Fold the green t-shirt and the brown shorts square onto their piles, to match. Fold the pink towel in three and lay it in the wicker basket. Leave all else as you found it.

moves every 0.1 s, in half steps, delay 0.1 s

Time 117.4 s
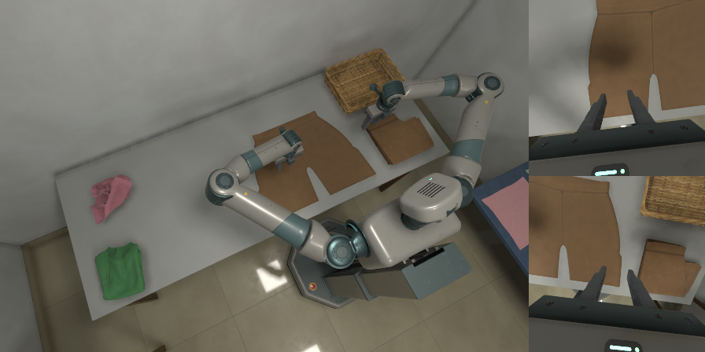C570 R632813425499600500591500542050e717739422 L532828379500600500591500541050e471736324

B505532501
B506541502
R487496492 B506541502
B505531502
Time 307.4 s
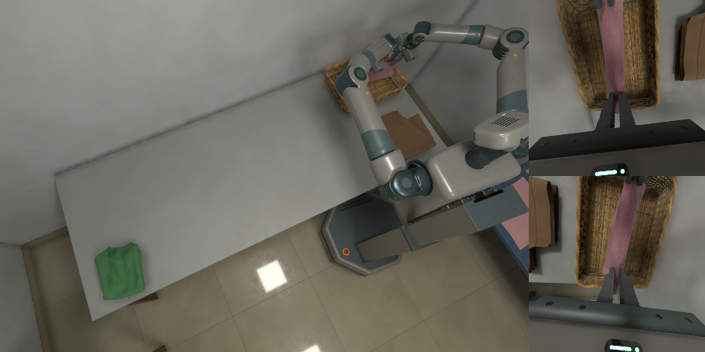C570 R680825527491598518460480589012e757737474 L637825509492598518540520411009e592741431

R445446469503504500500 L442446475503504500500
R428466456503508500500 L425468466503506500500
R420474452503508500500 L417476462503508500500
R421476454504508502500e437480499 L419476460503508500500
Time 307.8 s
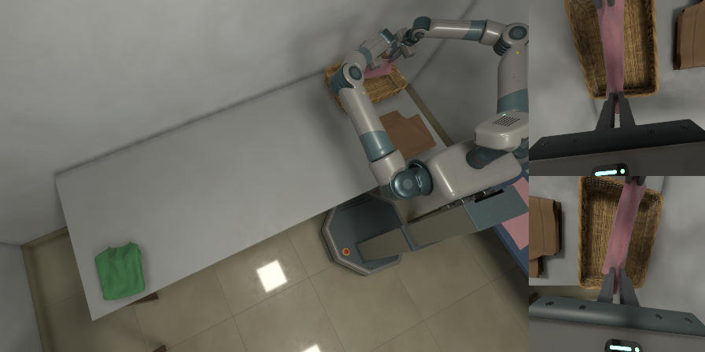C570 R669815521492598520463478590012e751729474 L626816505492598520538522410009e580732425

R423476452504508502500 L420476462503508500500e430486455
R426476453504508502500 L422476461502508503500e433486453
R428476456504508502500 L426476463502508503500e440486455
R449484468 L445482473501506502500e460492470
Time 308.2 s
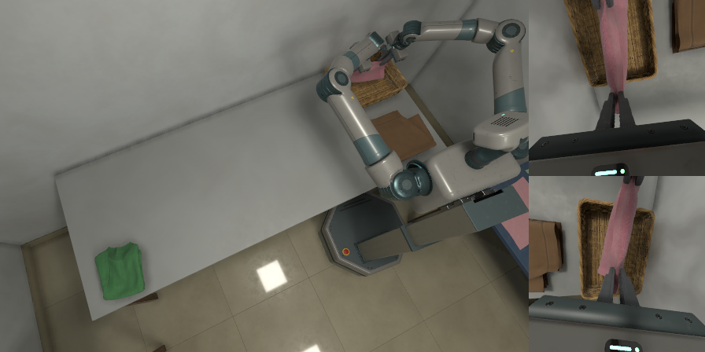C570 R656812514492597522467476591012e740725473 L613812499492597523533524409009e568729416

L471492484e479500485
hold
hold
hold
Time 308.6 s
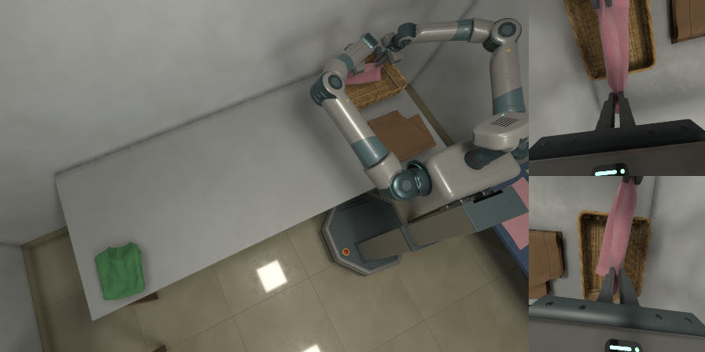C570 R653811512492597523468476592012e737724473 L609811497493597522532524408009e564728414

hold
hold
hold
hold
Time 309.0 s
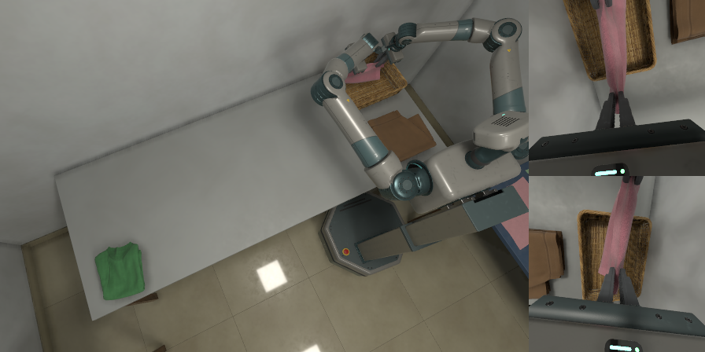C570 R653811512492597523468476592012e738724473 L609811497492597522532524408009e565728414

hold
hold
B499503500
B497509501
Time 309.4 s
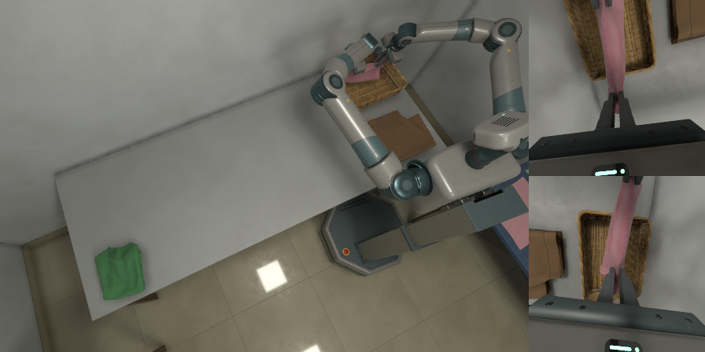C570 R653811512492597523468476592012e738724473 L609811497492597522532524408009e565728414

B495517502
B492525502
B490533503
B487540504
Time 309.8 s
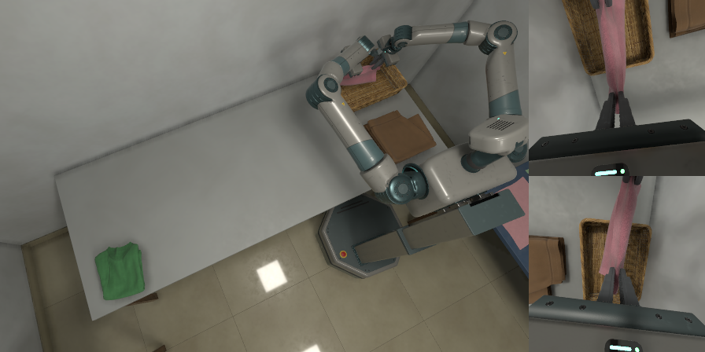C570 R644811506491597523468476591012e728724467 L600811490492597522533524408009e555728407

R496496495 B486546505
B484552505
B482557505
B480561506
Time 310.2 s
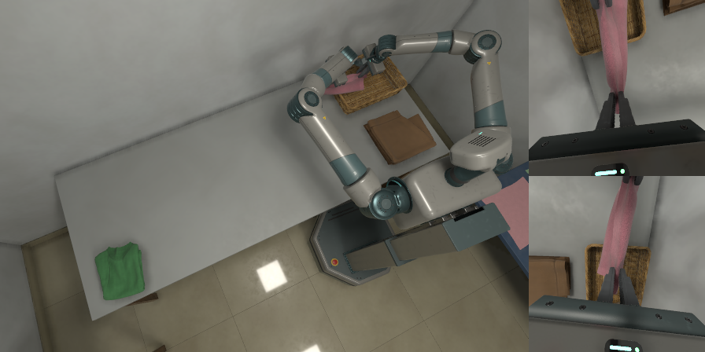C570 R623811492491597523466476591012e708724454 L580811476492597522534524409009e537728392

B480564507
B479567507
B478569507
B478570507
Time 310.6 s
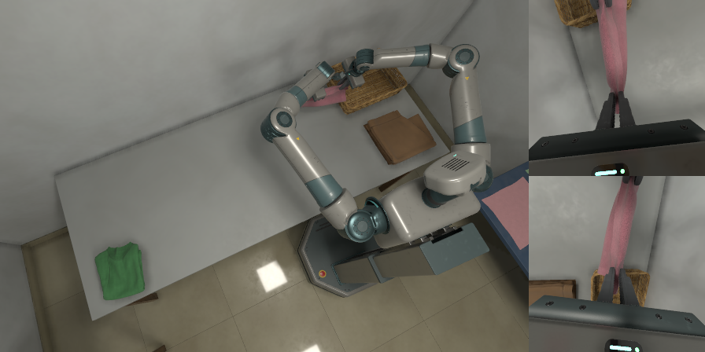C570 R600811475491597523465476590012e689724441 L556811458491597522535524409009e518728376

B478570507
B478569507
L502498499501500502500 B478567507
B480564507
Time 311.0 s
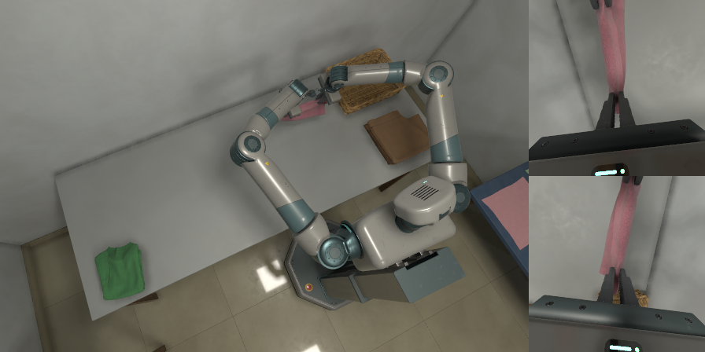C570 R572811455491597523463476590012e662724423 L529811437491597522537524410009e493728354

B481560506
B482556505
B483551505
B486546505
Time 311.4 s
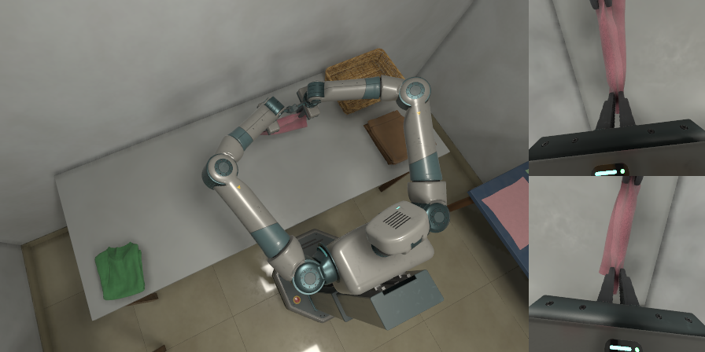C570 R546811435490597522461476589012e634724402 L504811417490597522539524411009e466728330

B488539504
B490532503
B492524502
B495517502
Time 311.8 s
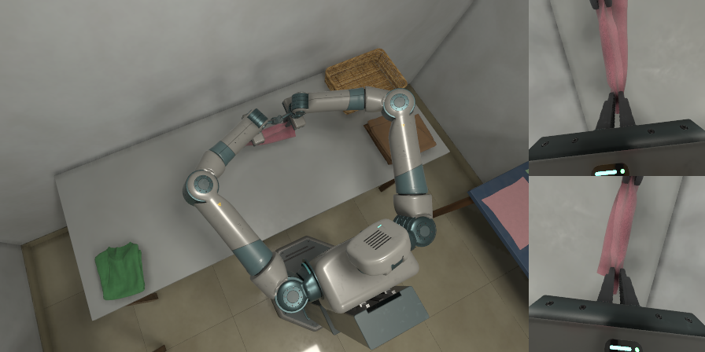C570 R534811425490597522460476589012e624724395 L492811407490597522539524411009e457728321

B497509501
hold
hold
hold
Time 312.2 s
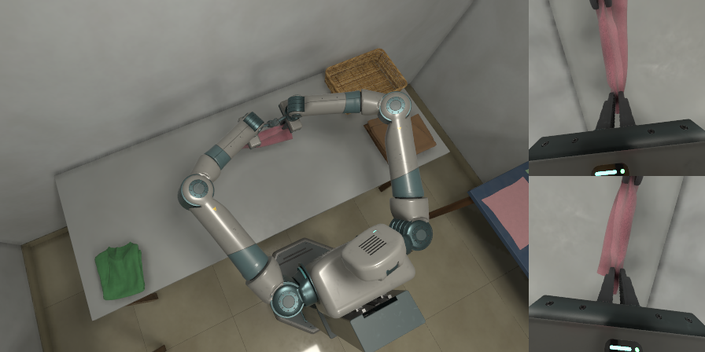C570 R531811423490597522460476588012e620724391 L489811404490597522540524411009e453728318

hold
hold
hold
hold
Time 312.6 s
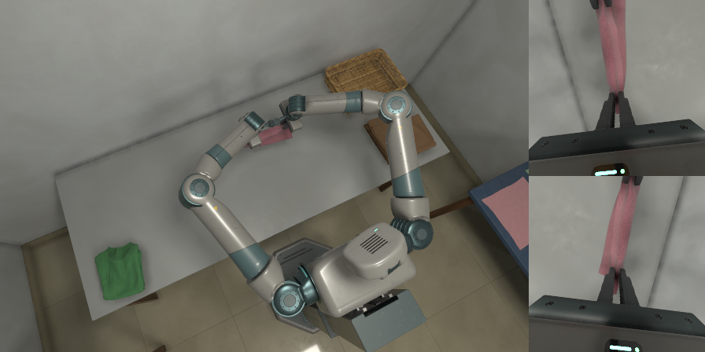C570 R531811423490597522460476588012e620724391 L489811404490597522540524411009e453728317

hold
hold
hold
hold
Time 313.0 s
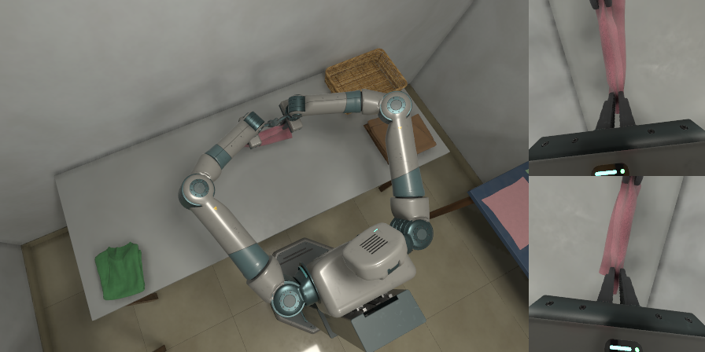C570 R531811423490597522460476588012e620724391 L489811404490597522540524411009e453728318

R496526508 L495526506
R490556517503500500500 L490556517503500500500
R486580528 L485580526
R484586532504500502500e465560510 L484588532504498502500
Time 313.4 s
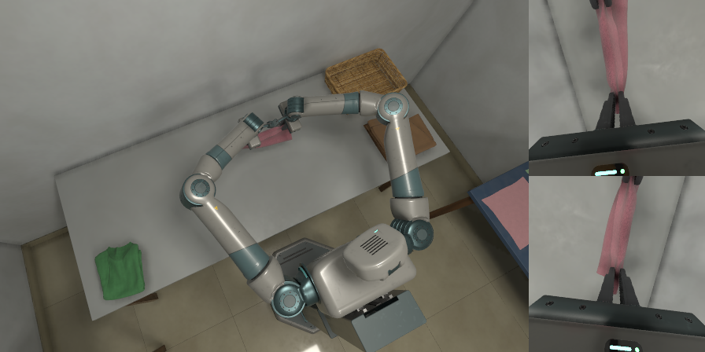C570 R530818426490597523460475588012e617729393 L488818407490597522539525411009e453733319

R484586532e466558508 L483586530504498502500
R484584529504498502500 L486584528
R486584528504498502500 L486582528506500501500e516560525
R486584525 L486584525506500501500e518560524
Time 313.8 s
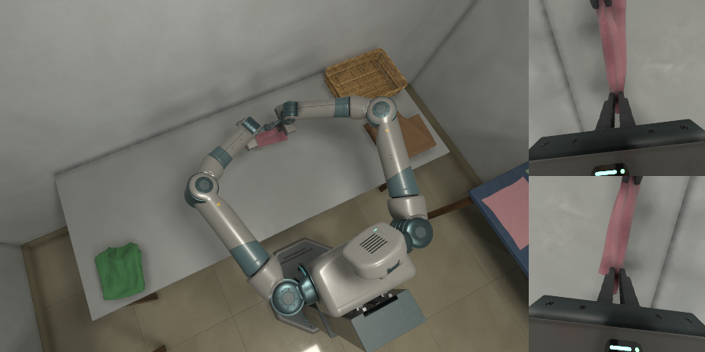C570 R527833431489597524460474588012e612738394 L485833412489597524540526412009e455743323

R494578509504500502500 L493578510507500502500e512548516
R502572493507500502500 L502572493
R509564476507500502500 L511564477507500502500
R514560468507500502500 L515560469507500502500
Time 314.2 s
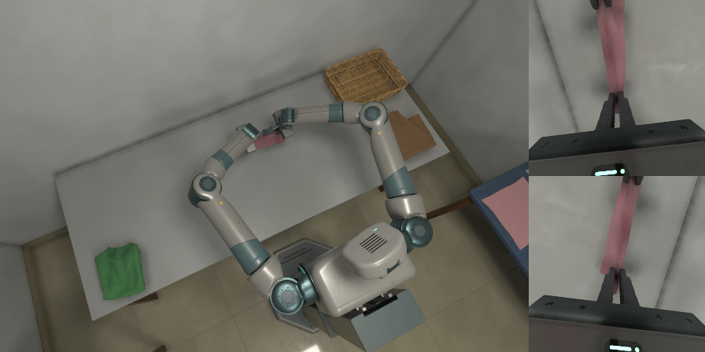C570 R526845433488596526460472587012e610745394 L484845414488596526540528413009e456749325

R518554457505500504500 L520554456508500504500
R526548448507500502500 L524548448508500504500
R529542441508500504500e515510504 L528544440507500502500
R530540436508500504500 L530540436507500502500
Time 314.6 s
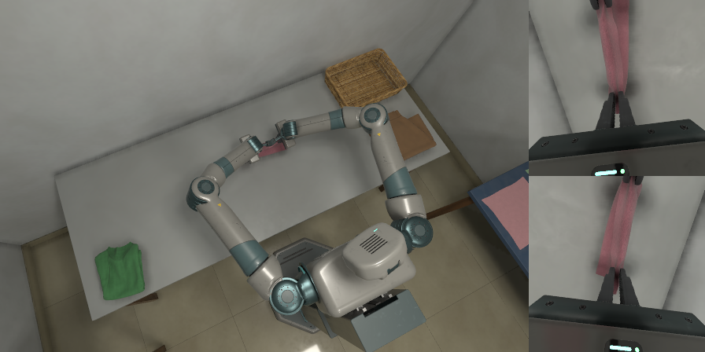C570 R530856424486594530461467586012e613749395 L488856405486594531539534414009e453754322

R531540435505500504500 L530538436507500502500e490518493
R530538433505500504500 L530538436507498502500
R532534432505500504500 L530534433507500502500
R532528429507500502500 L532528432505500504500
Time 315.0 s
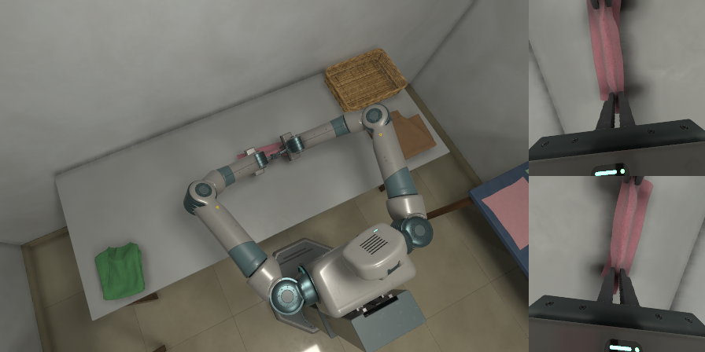C570 R535862413484593534462463584012e616752396 L493862394485593534539537416009e450757320

R532522429 L534522428505500504500
R534518428506500501500e510522503 L533520426505500504500
R534520428504500502500e506522501 L533520426
R532520429504500502500 L532520429504500502500
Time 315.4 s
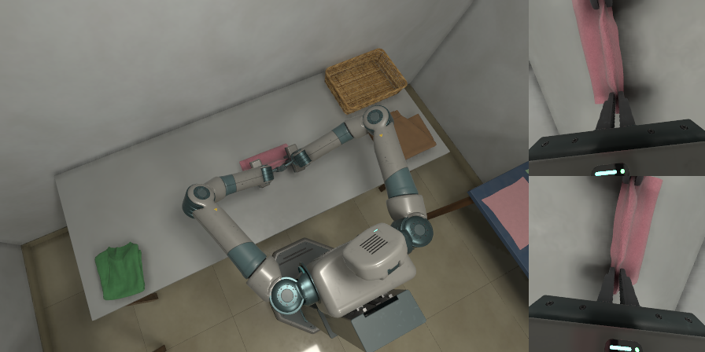C570 R540866403484592537462460583012e618754396 L498866384483591537538540417009e449760319

R528518440504500502500 L528516440504500502500
R522512452 L522512452e503518500
R519510461 L517510463
R517510465 L516510468
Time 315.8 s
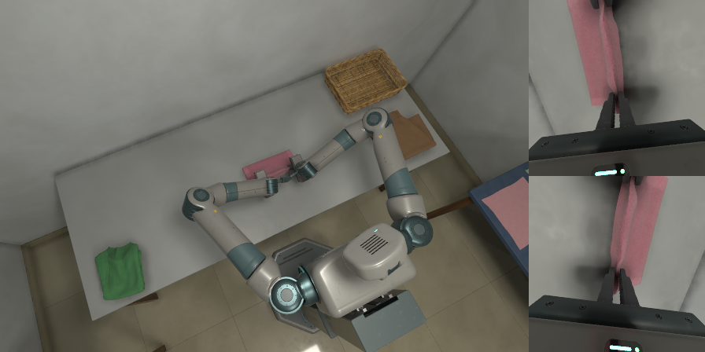C570 R545869392482591538462458582012e619759396 L502869373482591539537542417009e448764318

L512506476
hold
R502498496
L500500497
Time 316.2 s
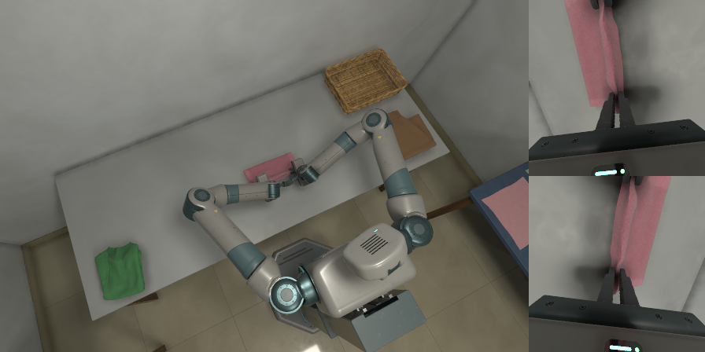C570 R546870390483591538462458583012e619760396 L504870371483591538537542417009e448765318

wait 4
L503498500
hold
hold
hold
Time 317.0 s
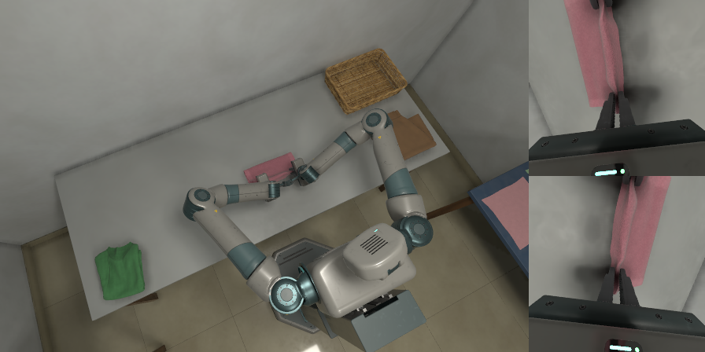C570 R546870390483591538462458583012e619760396 L504870371483591538537542417009e448766318

hold
R500502500489500495500e506500501 L498500501489500495500
R498504504477500489500e511500502 L498502504478500491500
R499504508469500485500 L496502508469500485500
R496504508465500483500 L496502508465500483500
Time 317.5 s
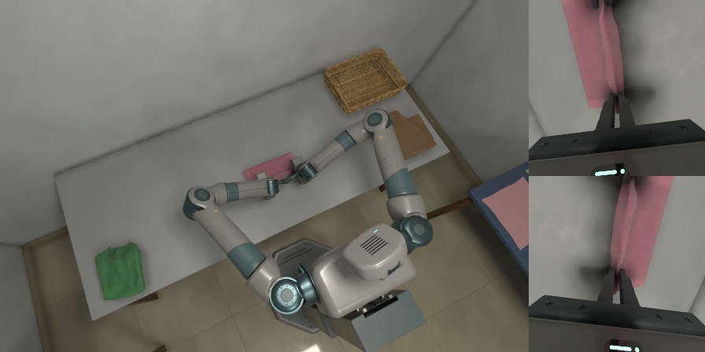C570 R546871390486594531461466585012e620760396 L504871371485594531538535414009e448764318

R496500508467500485500 L498502507465500483500
R495500506467500485500 L498500507467500485500
R496500505468500486500 L498500507468498484500
R496500505469500488511 L499500506469498485514e515502514
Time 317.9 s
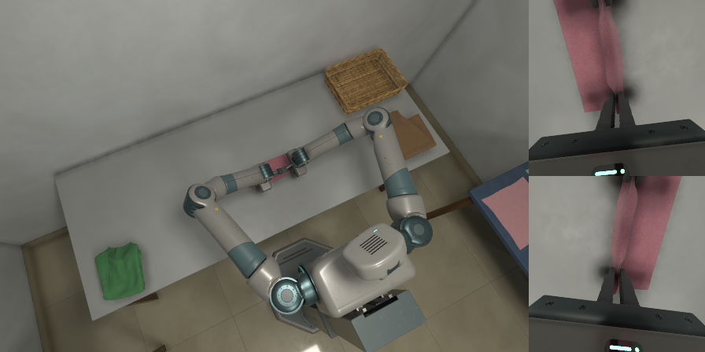C570 R545872392496599510459490590012e618758396 L503872373495599510541511409009e450761320

R500498500478500491500 L501500502479500488500
R501498494489500495525 L505498496488500494531
R503494490 L506494491
R505492489500500500500 L503492488500500500500
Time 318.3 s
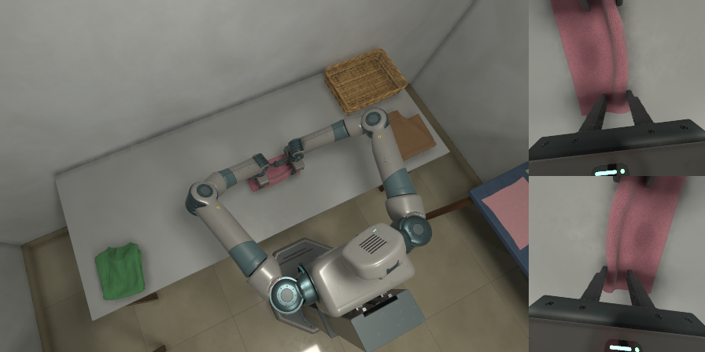C570 R545872392500600500458500591046e618759396 L503872373500600500542500409046e451761321

R506478488 L505480486501500502497
R508466487 L505466486
R507454485 L507454485
R511452485500500500494 L505450484500500500497
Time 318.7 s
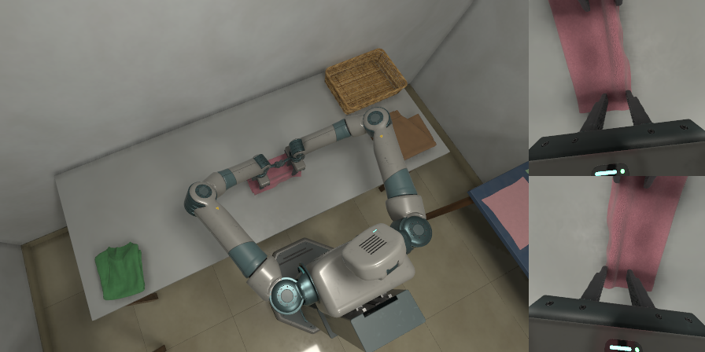C570 R546867390500600500459500591046e619756396 L504867371500600500542500409043e450758320

R521464487 L497464475
R536480491500500500495e524482502 L486480468500500500496
R547494493 L476494461
R547498493 L476498461
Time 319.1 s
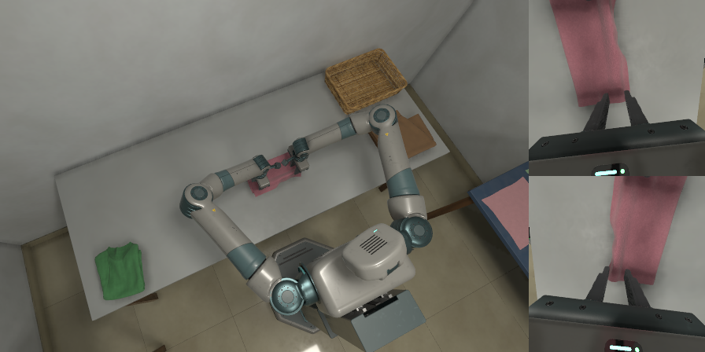C570 R550862389500600500458500591036e624752397 L502863367500600500541501409036e447754317

R534502492 L483500470
hold
hold
R502498499
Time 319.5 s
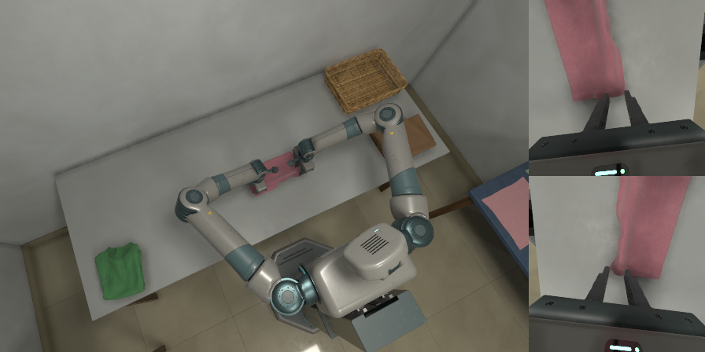C570 R555863388500600500458500591036e628752397 L500863363500600500541500409036e444754314

hold
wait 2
R500500497500514500500 L500500497500486500500
R499502496500530500500 L502502496500472500500
R499504496500540500500 L504504495500460500500
